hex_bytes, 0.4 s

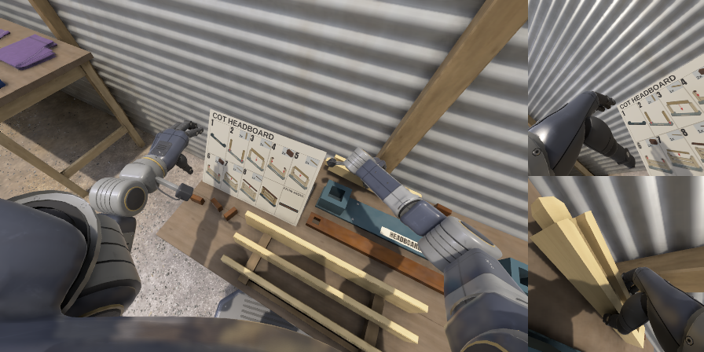R 409 696 441, 40 89 -23, 48 1 88, 43, tips 16 16 124, 22 74 125, 4 74 125, -12 74 122, -27 68 109. L -193 446 378, 14 83 55, -21 56 -80, 96, tips 15 12 123, 21 -106 124, 4 -106 125, -13 -107 122, -28 -104 102. Base. Camera 1449, 0 84 55, 100 0 0

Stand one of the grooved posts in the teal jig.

7136FA48E7FFB6E80AB478008008008008008008087F27F78008008007FE8188008048027F9800800800000800800800800800800800800800800800800800800800800800800
